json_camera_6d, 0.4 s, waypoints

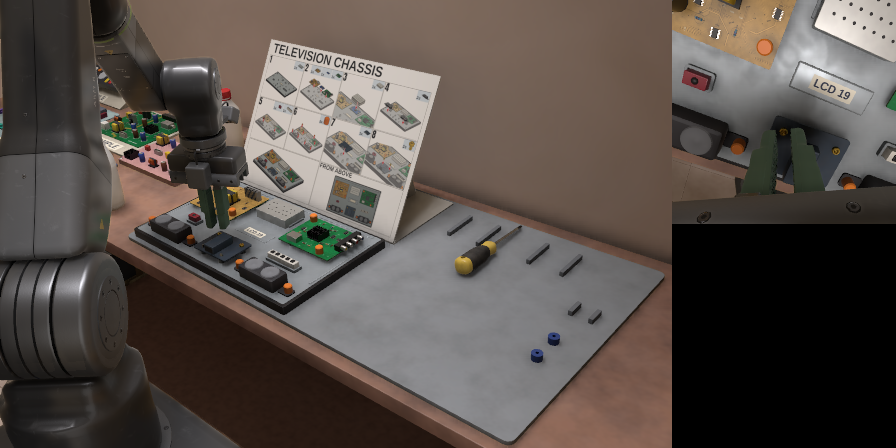R -188 -7 1211, 7 86 50, 96 7 -26, 11. Base. Camera 1355, -7 -86 -50
{"arm": {"position": [-0.188, -0.007, 1.211], "rotation": [0.265, -0.502, 0.823, 0.962, 0.075, -0.264], "gripper": 0.011}, "base": [0.000, 0.000, 0.000]}

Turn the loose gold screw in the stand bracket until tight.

{"arm": {"position": [-0.187, 0.003, 1.217], "rotation": [-0.628, -0.352, 0.694, 0.775, -0.364, 0.517], "gripper": 0.011}, "base": [0.000, 0.000, 0.000]}
